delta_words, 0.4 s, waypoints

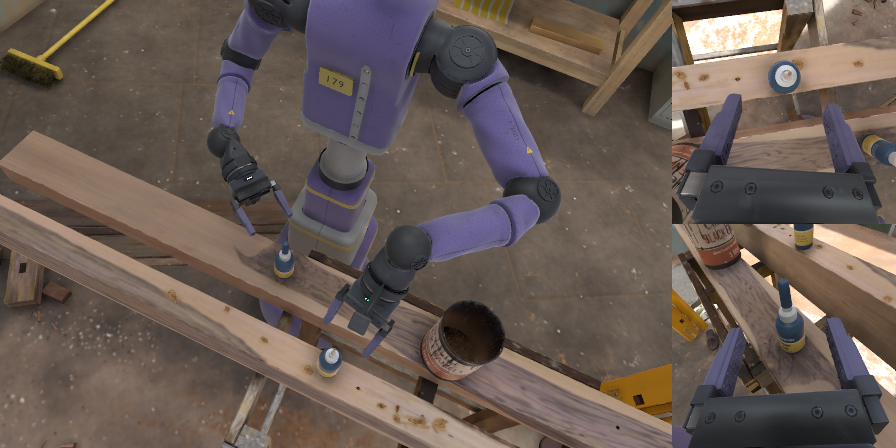R -33 771 454, 54 21 -81, -83 0 -56, 68. L 107 716 227, -35 84 -43, -78 0 63, 68. Camera 1760, 10 86 50, 99 -12 0

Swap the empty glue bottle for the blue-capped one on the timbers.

R left 1 L left 23 down 69 near 27 tipaway 0
